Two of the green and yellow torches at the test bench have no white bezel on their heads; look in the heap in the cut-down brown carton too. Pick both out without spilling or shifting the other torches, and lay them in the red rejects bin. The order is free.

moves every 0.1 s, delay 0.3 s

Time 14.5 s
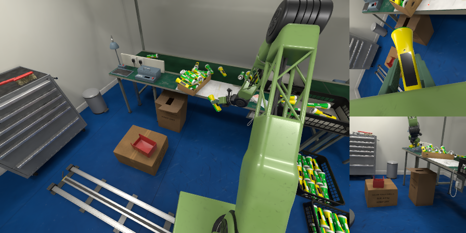C546 R578668454449564557586538533035e597520377

B501507542
B502508554
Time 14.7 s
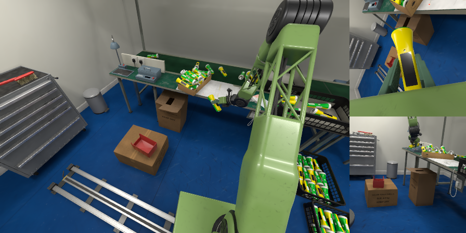C546 R578668454449564557586538533035e597520377

B502510563
B503511569
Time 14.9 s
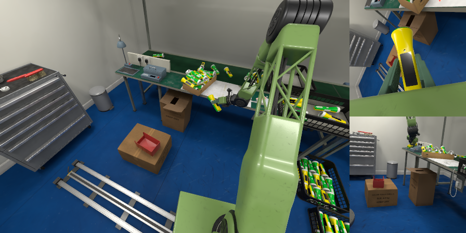C546 R578668454449564557586538533035e599520377

B504511571
B504511568
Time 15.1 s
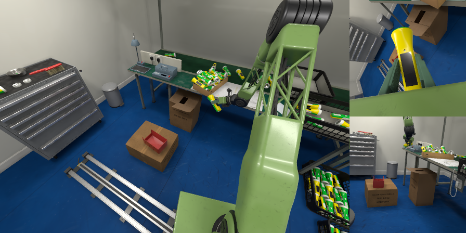C546 R578669454449564557586538533035e600520376

B505509563
B505508554
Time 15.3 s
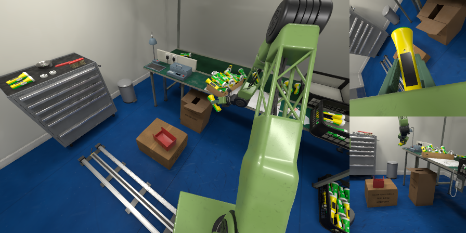C546 R578668454449565557586538533035e601520376

B503506543
B502504529
